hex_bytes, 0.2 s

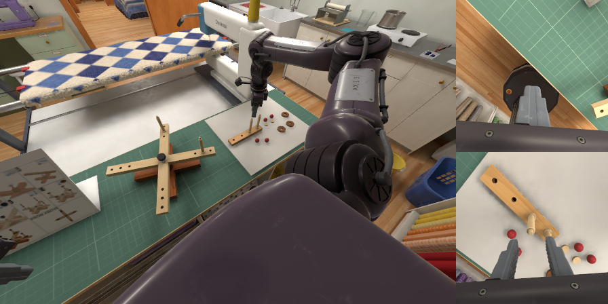R 128 491 597, 0 100 0, 9 0 100, 36. L -419 394 -19, 0 100 0, 27 0 96, 0. Base. Head -44 54. Camera 657, 0 81 58, 100 0 0

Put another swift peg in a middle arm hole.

8177FD8FD800800800AC4800800800800800800FFF800800800800800
